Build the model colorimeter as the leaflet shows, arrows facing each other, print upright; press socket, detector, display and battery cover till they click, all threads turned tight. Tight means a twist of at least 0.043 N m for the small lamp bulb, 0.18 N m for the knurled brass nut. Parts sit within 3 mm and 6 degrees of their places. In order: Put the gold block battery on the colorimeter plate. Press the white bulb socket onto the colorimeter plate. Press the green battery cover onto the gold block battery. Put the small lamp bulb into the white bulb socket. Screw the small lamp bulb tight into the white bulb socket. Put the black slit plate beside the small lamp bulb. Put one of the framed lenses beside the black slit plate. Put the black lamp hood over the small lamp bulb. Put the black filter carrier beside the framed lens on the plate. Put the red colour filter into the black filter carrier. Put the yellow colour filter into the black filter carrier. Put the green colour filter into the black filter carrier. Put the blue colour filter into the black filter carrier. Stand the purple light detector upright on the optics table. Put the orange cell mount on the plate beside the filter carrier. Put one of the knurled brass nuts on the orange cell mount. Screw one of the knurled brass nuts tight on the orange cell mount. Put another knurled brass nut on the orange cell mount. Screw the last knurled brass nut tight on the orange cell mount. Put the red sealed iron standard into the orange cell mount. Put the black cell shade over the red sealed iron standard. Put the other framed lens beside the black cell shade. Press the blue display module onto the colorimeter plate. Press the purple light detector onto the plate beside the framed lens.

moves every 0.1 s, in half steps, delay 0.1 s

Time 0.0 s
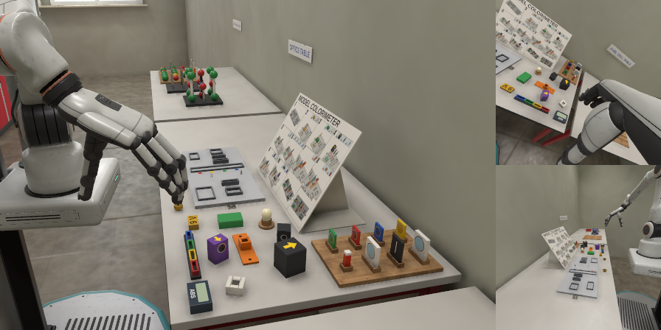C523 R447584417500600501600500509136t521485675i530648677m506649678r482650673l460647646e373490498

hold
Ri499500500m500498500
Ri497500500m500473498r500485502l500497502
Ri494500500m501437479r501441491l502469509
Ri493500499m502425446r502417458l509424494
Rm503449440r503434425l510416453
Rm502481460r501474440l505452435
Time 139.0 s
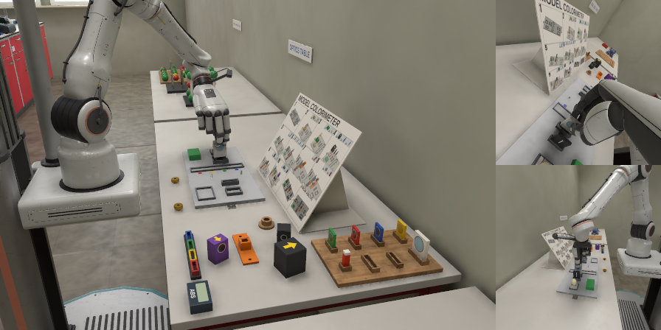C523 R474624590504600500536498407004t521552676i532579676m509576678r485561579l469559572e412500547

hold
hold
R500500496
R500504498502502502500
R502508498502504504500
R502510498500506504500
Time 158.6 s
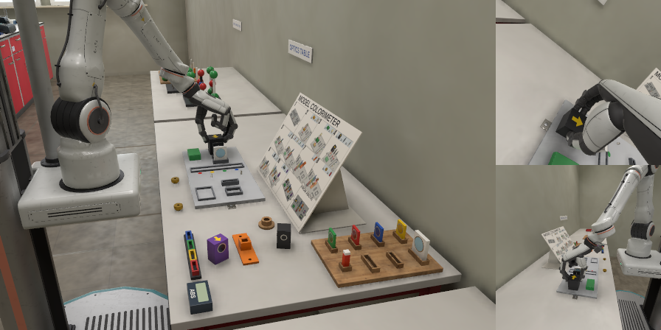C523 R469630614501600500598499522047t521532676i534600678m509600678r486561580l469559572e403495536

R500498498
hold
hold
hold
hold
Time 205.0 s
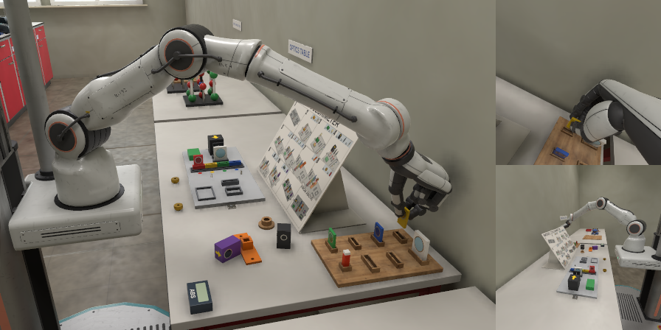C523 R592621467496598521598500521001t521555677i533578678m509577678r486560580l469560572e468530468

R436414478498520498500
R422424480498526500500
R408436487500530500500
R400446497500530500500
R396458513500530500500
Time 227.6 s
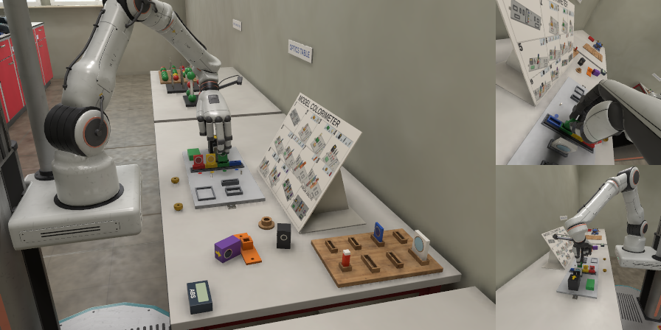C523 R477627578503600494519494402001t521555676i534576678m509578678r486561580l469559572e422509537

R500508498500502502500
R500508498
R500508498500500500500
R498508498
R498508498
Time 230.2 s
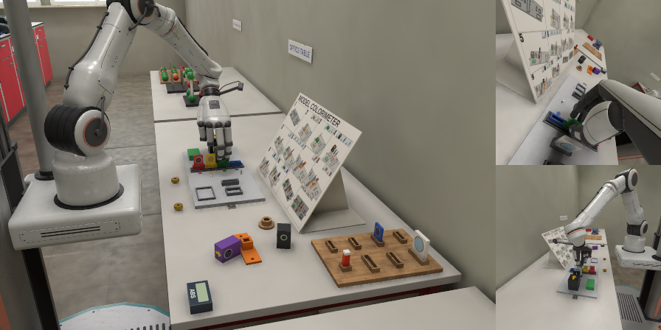C523 R477631578502600494519493402013t521549676i534583678m509583678r486561584l469559575e424511539

R500492498r500499504l501497507
R500486498r500496506l500500504
R500474498r500497505l500501504
R498464498r500498504
R498464498r500500503
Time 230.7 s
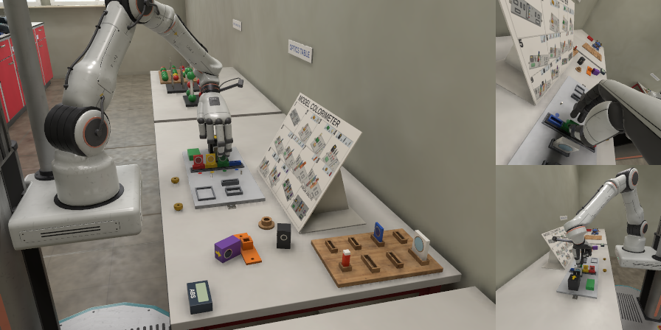C523 R477626578502600494519494402013t521549676i534583678m509584678r486556592l469556583e423509537

R498470498l501499501
R500482498
R500490498
hold
hold
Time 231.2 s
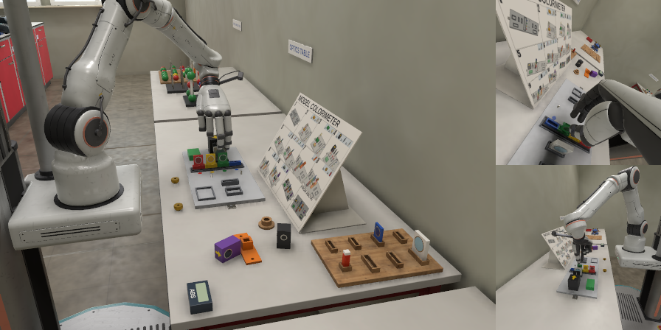C523 R477622578502600494519494402013t521549676i534583678m509584678r486556594l470555584e422508535

R498478482500498500500t500499500i500501500m500501500
R498454464500492500500t500496500i500505500m500504500
R496446434500486500500t500496500m500504500
R497452410500482500500
R501460396500478500500
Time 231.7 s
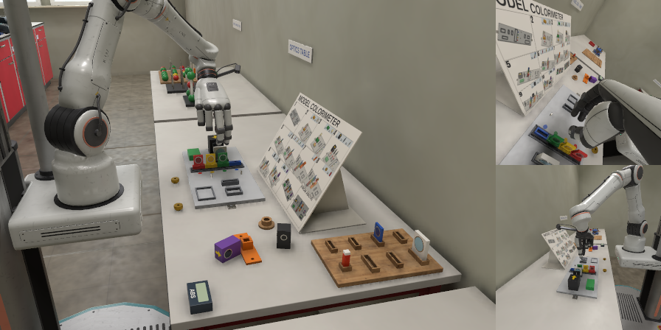C523 R477613568502600494526494404021t521546676i534588678m509587678r486556594l470555584e418502527

R505466392500476500500
R509474390500474500500
R513478388498474500500
R517480390498474500500
R523482392498472500500
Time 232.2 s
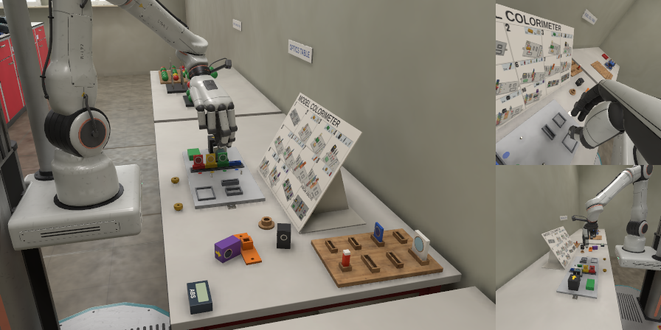C523 R479606540503600497548496412022t521545676i534588678m509588678r486556594l470555584e405491500

R529486392498470500500
R535488394498472498500
R543490396498472498500
R549492398498468498500
R555494404498468498500
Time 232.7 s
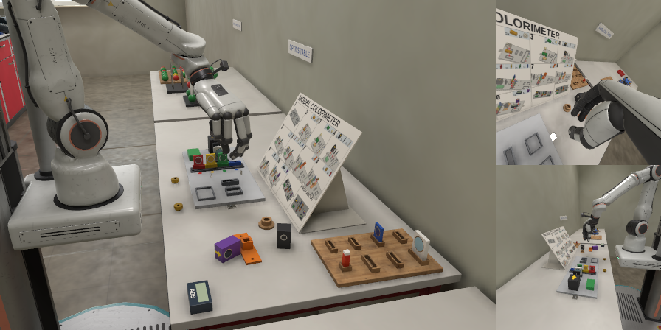C523 R490603509502600499573498432022t521545676i534588678m509588678r486557594l470555584e383491480

R563496406498468498500
R571498410498468498500
R577500416498470498500
R580502424498470496500
R580504432498472496500
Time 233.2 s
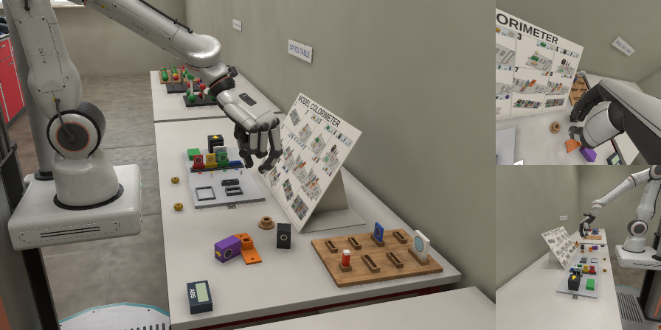C523 R506603489500600500589500454022t521545676i534588678m509588678r486557594l470555584e383491486

R576504442498474496500
R572502452498478496500
R568502458500480496500
R566504462500482496500
R566508466498482498500
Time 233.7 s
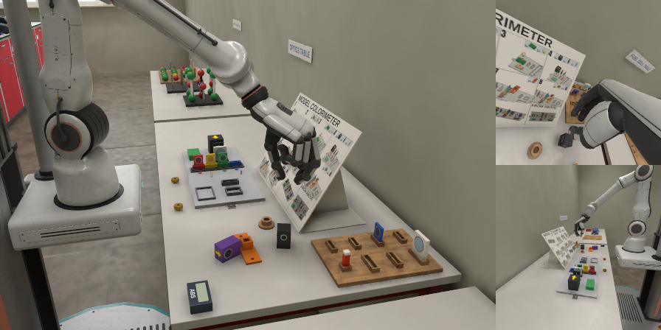C523 R528605475501600500597499477022t521545676i534588678m509588678r486557594l470555584e404491488

R566510470498482498500
R572512470500482498500
R578512470500482498500
R590518473500478498500
R600524475500476498500
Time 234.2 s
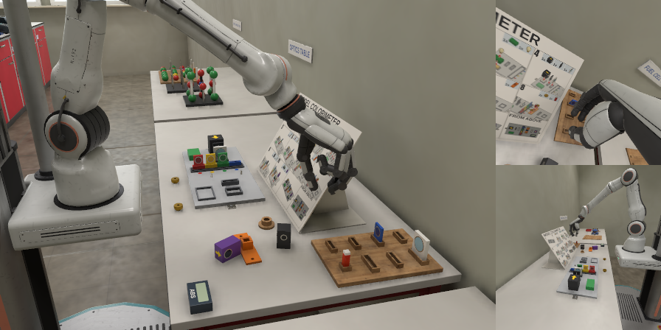C523 R548608468500600500600500496022t521545676i534588678m509588678r486557594l470555584e425495482

R604530477502476498500
R602534483502476498500
R596542487500478496500
R582548490500482496500
R554548494500490496500
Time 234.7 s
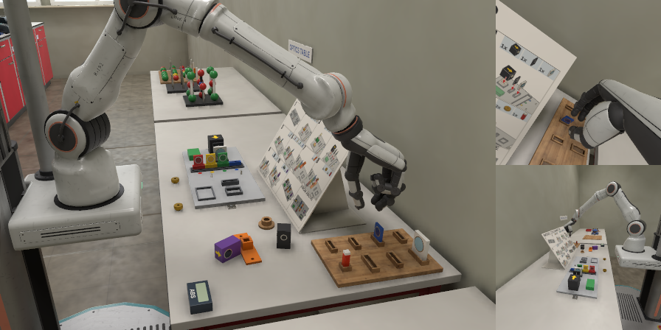C523 R571617464499600500599501516022t521545676i534588678m509588678r486557594l470555584e447507476

R528540498500496496500
R512522502
hold
hold
hold
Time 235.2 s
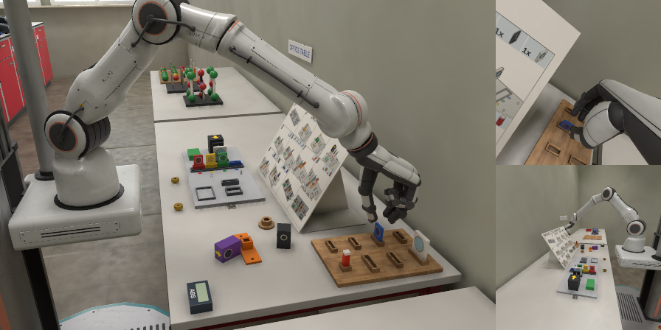C523 R577624463500600500598500519022t521545676i534588678m509588678r486557594l470555584e456515474

hold
hold
hold
R498498502
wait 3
R498508502
R498516506500498500500
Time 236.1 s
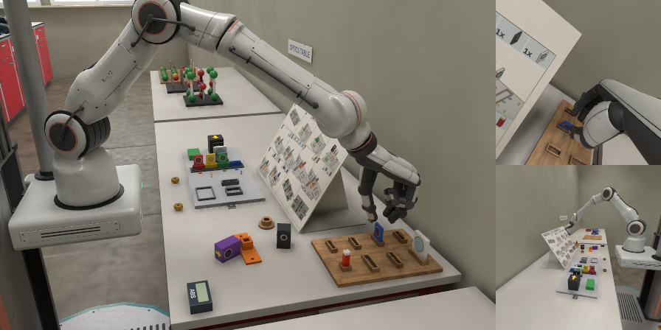C523 R578624464500600500598500519022t521545676i534588678m509588678r486557594l470555584e456515474

R500524508
R500526506
R498526502
R498520502502500500500t500503500i500497500m500497500
R498512500t500502500i499499500m500499500
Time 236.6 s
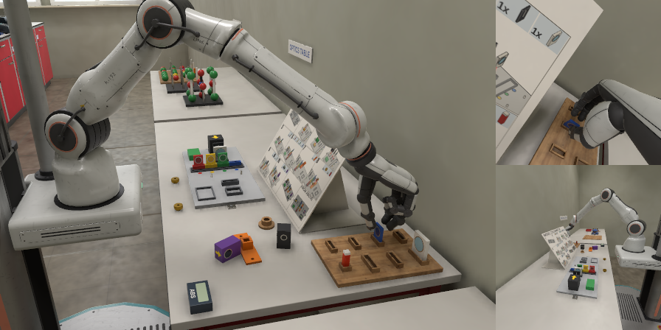C523 R578631465500600500598500520022t521545676i534588678m509588678r486557594l470555584e458517474

R498506500t501508498i499496499m500496498r500501497l500500498
R498502500t500501500i500499500m500499500r500501500l500500501
Rt500505499i500497499m500497499r500501499l500500499
Rt501510497i499495498m500495498r500500496l501501497
Rt500501501i500496501m500496501r500500501l500500501
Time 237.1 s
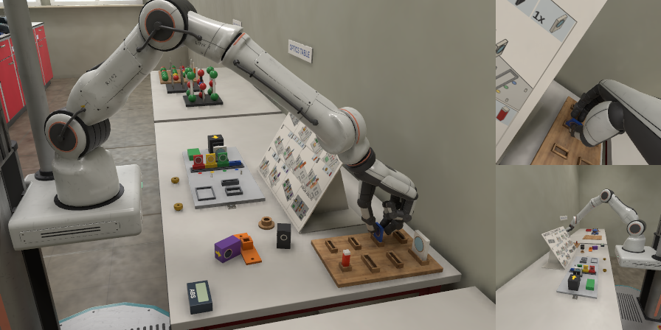C523 R578633465500600501598500520013t522550676i534585678m509584677r486557593l470555584e459518473

Rt499498502i501499502
Rt499496501i500503501m500502501l500500502
Rt501509498i499496498m500495498r500500497l501501498
Rt502517495i499492497m499492496r500500496l501501496
Rt500502501i501496500m500496500r500500501l500500501
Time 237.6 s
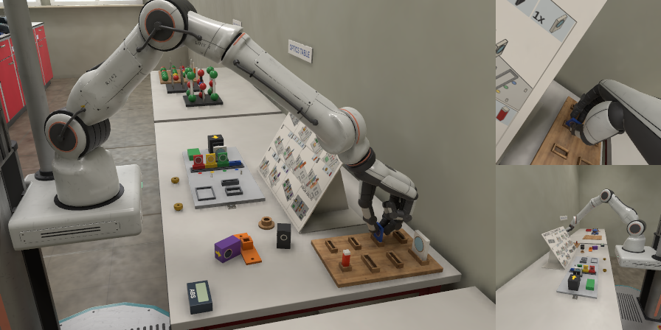C523 R578633465500600501598500520006t522554676i533582678m509581677r486557593l470556584e459518473

Rt500499500i500501500m500499500r500500502l500499502
Rt500507497i499498499m500496498r500500499l500500499
Rt501515494i498495497m499494496r500500496l501501496
Ri499494498r500500496
Ri499494498m499493497r500500496l501501497
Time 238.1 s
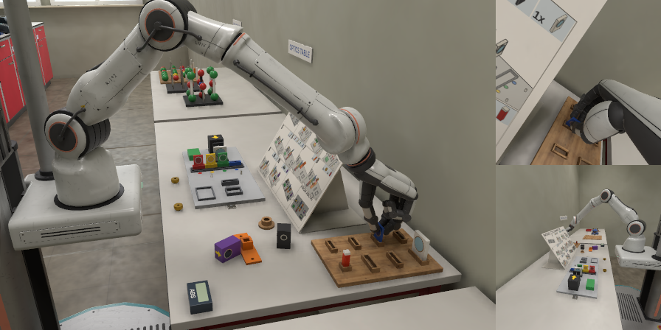C523 R578633465500600501598500520001t522557675i533580677m509579677r486557590l470556581e459518473

R498496500r500500496l501501497
R498492500r500501496l500501497
R498488500m500493497r499501496l500501497
R498482500
R498476500r500501496l500501497
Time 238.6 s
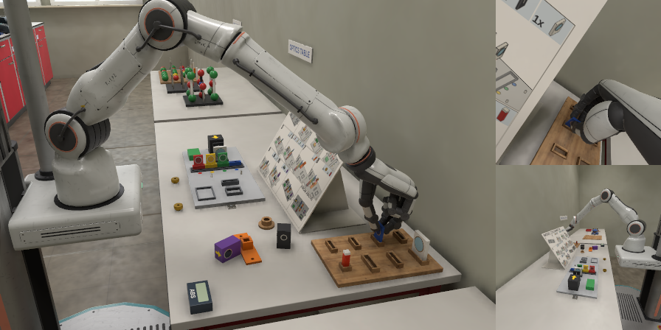C523 R578632465500600501598500520001t522557675i533580677m508579677r486558584l470558576e459517473

R498474500
R498476500
R498484502r499502498l500501499
hold
R498496500
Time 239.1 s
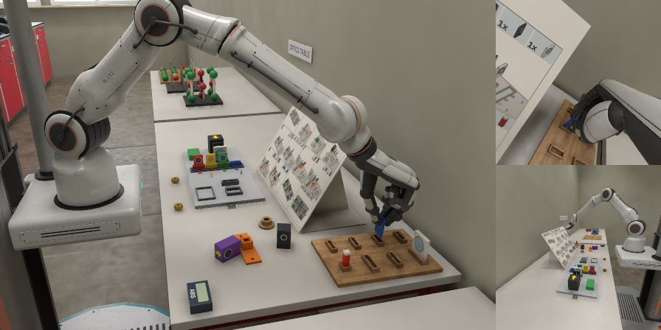C523 R578627465500600501598500520001t522557675i533580677m509579677r486560580l469560573e457515474

hold
hold
hold
R492472502
R484446502500502500500
R464424506500508500500
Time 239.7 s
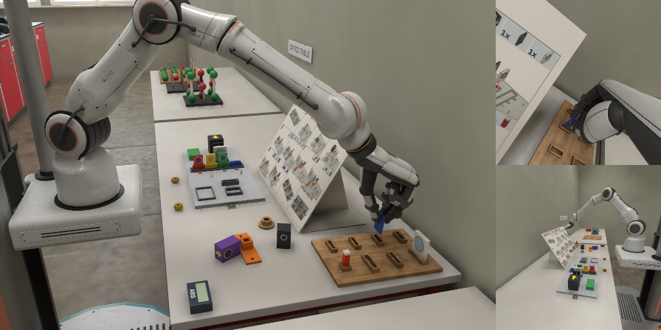C523 R577623465500600501598500520001t522557675i533580677m509579677r486560579l469560573e456515474

R442422510500512500500
R426424514500516500500
R414434515500518500500
R408446521500520500500
R406454525500522502500
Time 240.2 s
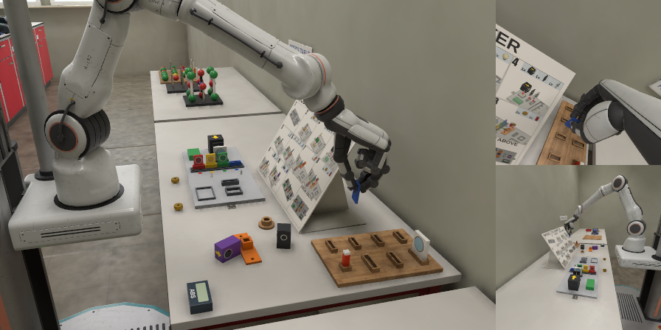C523 R559604468502600501600498506001t522557675i533580677m509579677r486560579l469560573e436500479

R404460529500522502500
R406466531500522502500
R412472533500522502500
R420476534498522504500
R424480538500522504500
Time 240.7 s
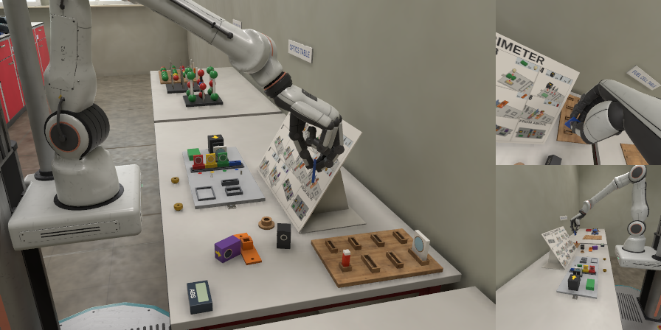C523 R535595476503600501599497484001t522557675i533580677m509579677r486560579l469560573e408491487

R428482540500520502500
R428486544500522502500
R428488550500524502500
R428490560500526502500
R426492568500528502500
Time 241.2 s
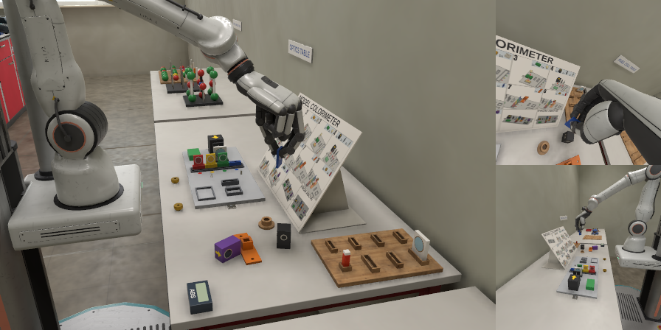C523 R516591487504600500593496463001t522557675i533580677m509579677r486560579l469560573e386491488

R428496576500528504500
R432498580500530504500
R437502588500532502500
R445506592500530502500
R453510598500530504500
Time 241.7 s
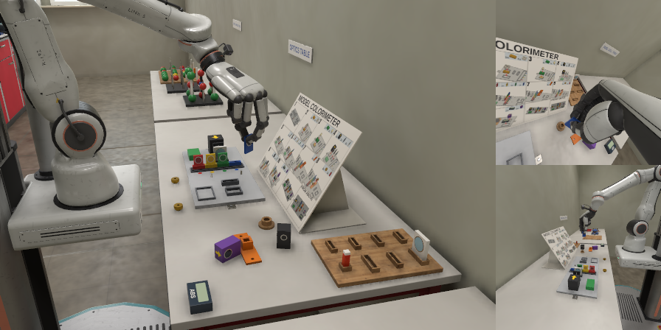C523 R498590508506600498579494438001t522557675i533580677m509579677r486560579l469560573e379492480

R459514600500530504500
R465518602500528504500
R471522604502528504500
R477526606502526504500
R483528604502526504500
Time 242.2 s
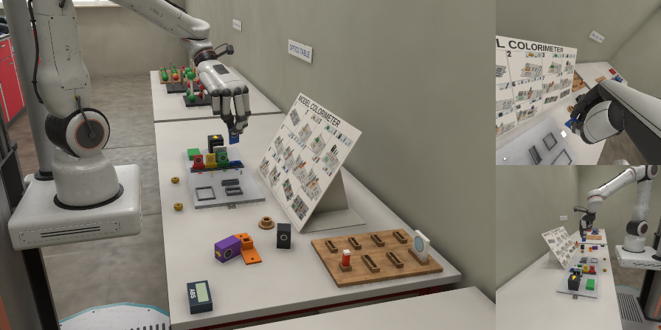C523 R488594534505600495559493419001t522557675i533580677m509579677r486560579l469560573e396490489

R487532604502526502500
R493536600502524502500
R497542598502522502500
R501548598502522502500
R503556592502520502500
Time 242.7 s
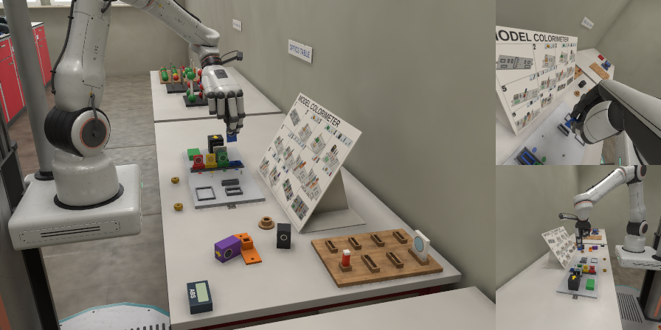C523 R486603562504600494538493408001t522557675i533580677m509579677r486560579l469560573e413496514

R506564582502516500500
R506572568502514500500
R504574552502510500500
R502562530502506500500
R500546514
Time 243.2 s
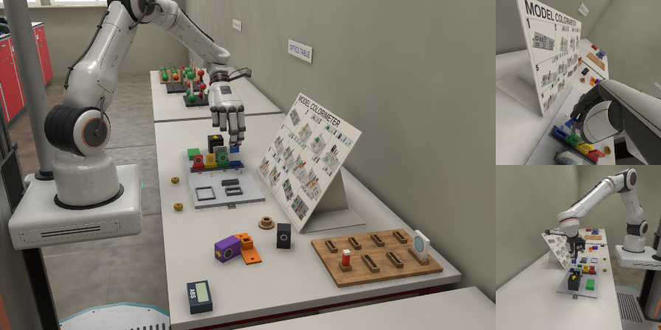C523 R487621580503600492525491404001t522557675i533580677m509579677r486560579l469560573e425510536

R500524504
hold
R498498498
R498498498502500500500
hold
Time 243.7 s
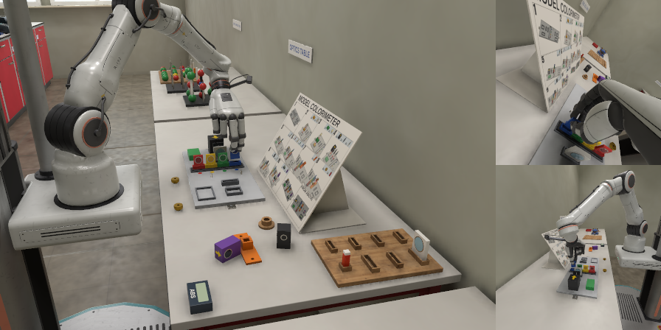C523 R487626581503600493525492403001t522557675i533580677m509579677r486560579l469560573e427513539

R498502498
R498506498
R498510498500498502500
R498508498
R498508498
R500508498
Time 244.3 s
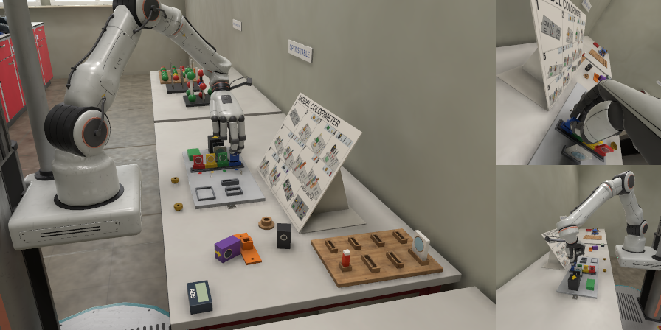C523 R487628581502600493526493404001t522557675i533580677m509579677r486560579l469560573e427514540

R500508498
R500506498
R498508498
R498510498
R498510496
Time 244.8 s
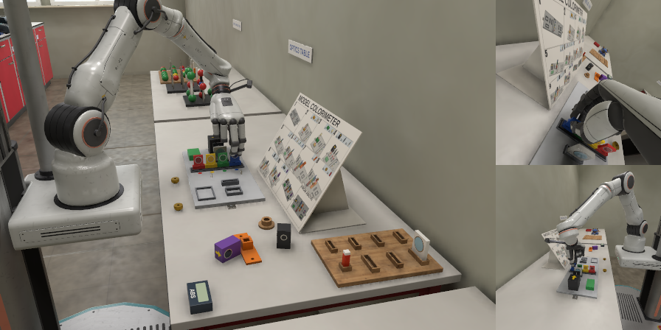C523 R487630581502600493526493404001t522557675i533580677m509579677r486560579l469560573e427514541

R498510496
R498508498
hold
hold
R500498498
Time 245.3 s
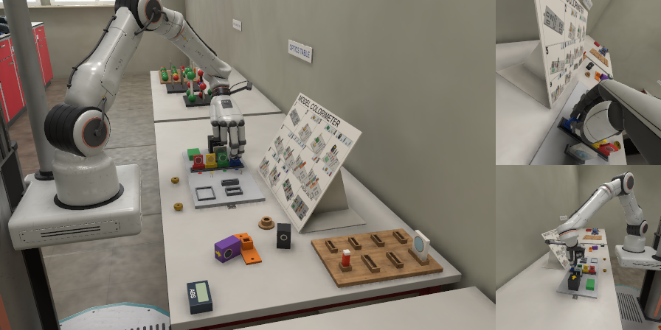C523 R487631581502600493526493404001t522557675i533580677m509579677r486560579l469560573e428515541

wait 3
Rt502511496m500494497r500501500
Rt501504499i499498499m500497499
Rt500499500i500501500m500501500r500499500
Rr500499500
Rt500499500i500502500m500502500
Rt500499500
hold
R498492498i500499500
R498482498t500499500m500501500r500500502l500499502
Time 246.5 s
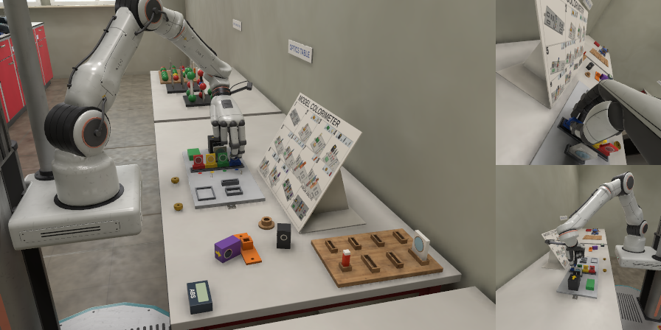C523 R487631581502600493526493404006t522554675i533582677m509581677r486560580l469560573e428515541

R498466498t500497500i500500501m500502500r500497504l500500504
R498452496r500497504l501497506
R498448498t500497501i500501500r500497504
R498456498r500502506l500500502
R500474498t500498501i501501500m500501501r500501506l500500502
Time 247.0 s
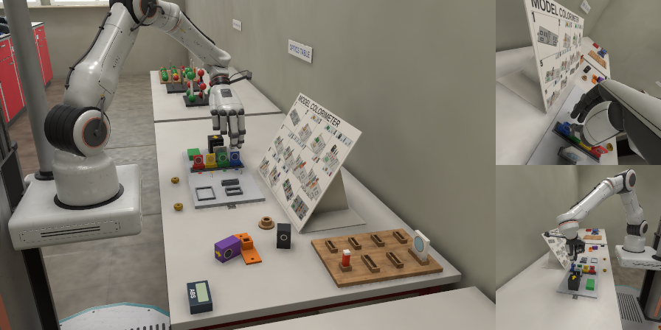C523 R487621581502600493526493404011t521551676i533582678m509583677r486556586l469557579e426511538

Rr500501505l500500502
Rl501500503
Ri500501500r500500503l501500502
Rl500499502
Rl500499501
Rl500499501
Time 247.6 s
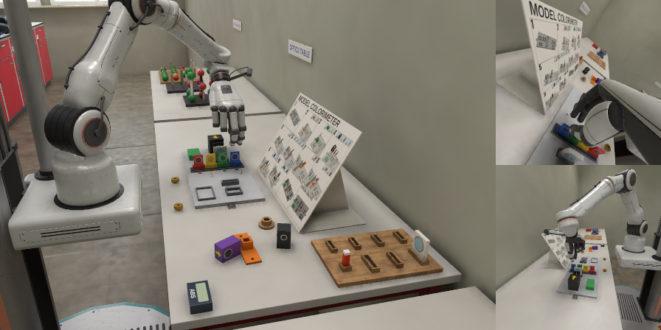C523 R487619581502600493526493404014t521549677i534584678m509584678r486557594l469556583e425511537

R498498496l501499501
hold
Rl501500501
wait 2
Rt500499500i500502501
Rt500488503i500515504m499492493
Rt499467504i496537504m498477471
Rt500451501i493550500m499478447
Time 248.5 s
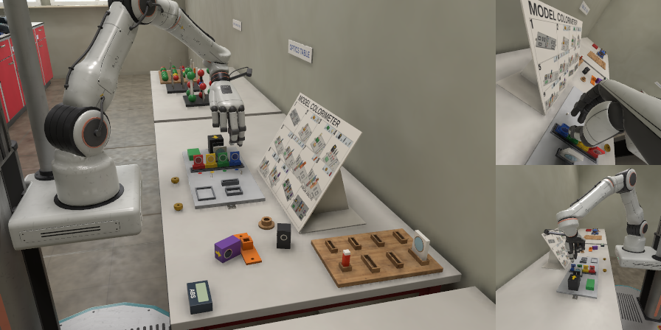C523 R487619581502600493526493404024t521541679i534595681m508577672r486557594l470556584e425510537

Rt501451496i494545495m501492444
Rt501468495i492525494m502500465
Rm501500487
Rm500500494
Rt500499500
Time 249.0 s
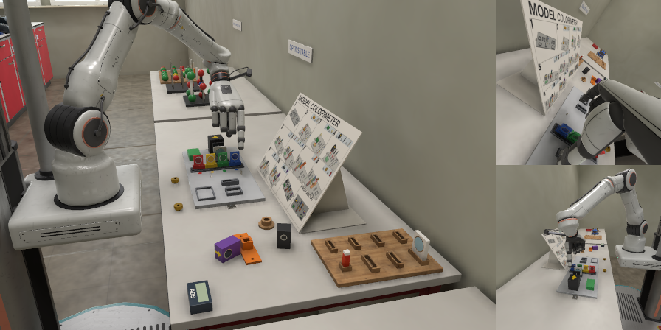C523 R487619581502600493526493404098t522485675i522648676m509560609r486557594l470556584e425510537

hold
R500496490502504502500t500510502i499490502
R498494468502516508500t500512502i499485502
R498492440502530514500t500511501i500485501
R499492416502542520500t500510500i500489500
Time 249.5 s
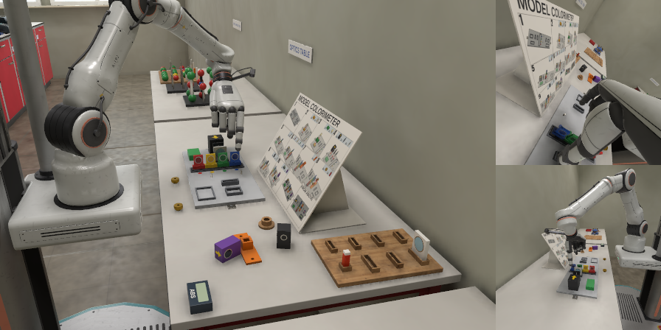C523 R487619577498600494518494402082t522495677i521635679m509562605r486557594l470556584e426510536

R499494400504550524500t500509500i500490500
R497496394508554526500t500510500i500489500
R495498392510556526500t500510500i500490500
R495500390510556524500t500509500i500490500
R495500392512554522500t500509500i500489500
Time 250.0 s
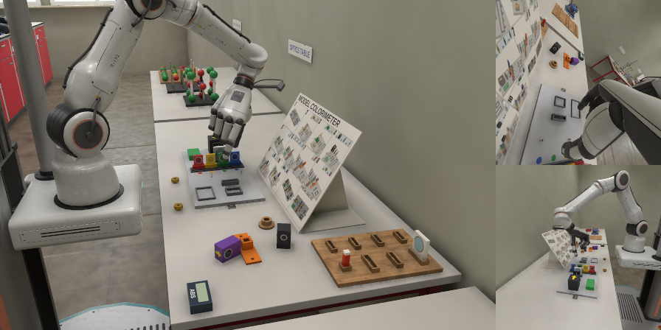C523 R485618548475596510466501406056t522512677i522615678m509562605r486557594l470556584e436506519

R493500392514554522500t500509500i500488500
R491502390514556520500t500509500i500488500
R489504390516556518500t500510500i500494500
R489506392516554516500t500510500i500496500
R487506392518554514500t500499499i500497499
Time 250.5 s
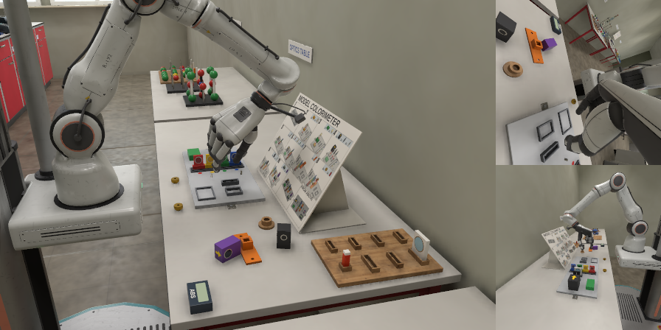C523 R483618524471588537426504432035t522525677i522602679m509562605r486557594l470556584e439503503

R485506394518554512500t500503499i500493499m500500499r500500499l500500499
R485506394518554508500t500504500i500499500m500501500r499500500l500499500
R485508398518554506500i499501500m500500501
R483510398520556506500t500504500m500500501r500500501l500500501
R481512400520556504500i499501500
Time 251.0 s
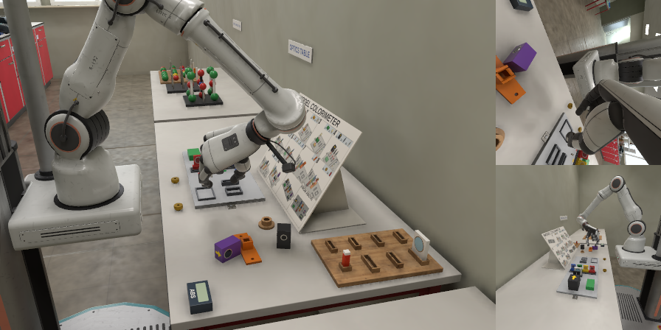C523 R480620495493575566401504485028t522531677i522599678m509562606r486557594l470555585e439502479

R481514402518554502500
R481514402518556500500
R481516404518556498500
R479518406516556496500
R479522410514556494500
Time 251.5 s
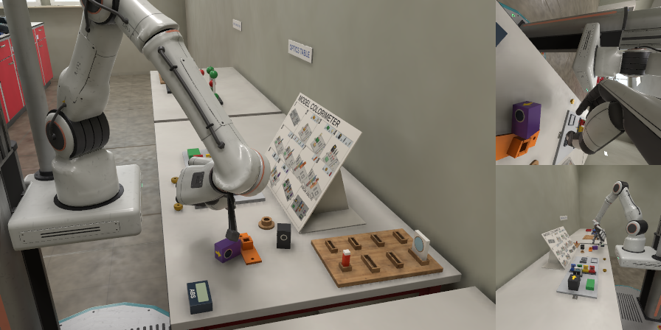C523 R478623471527562573406503533027t522532676i521600678m509562605r486557594l469556585e436504462

R481526414514556494500
R483532418514554494500
R484534432510544494500
R490534456504530496500
R496530478500518498500
